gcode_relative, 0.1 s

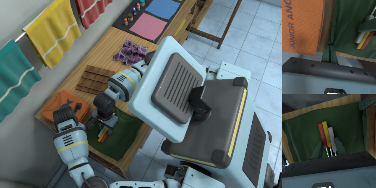R 532 138 818, 1 25 -97, 100 -7 -1, 38. L 639 208 834, 1 0 -100, -100 9 -1, 2. Base. Camera 217 372 1811, 21 -43 -88, -91 -41 -2

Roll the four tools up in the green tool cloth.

T1 G91 G1 X0.0 Y0.0 Z0.0 A0.0 B0.0 C0.0 S53.0
T2 G91 G1 X0.0 Y0.0 Z0.0 A0.0 B0.0 C0.0 S4.5
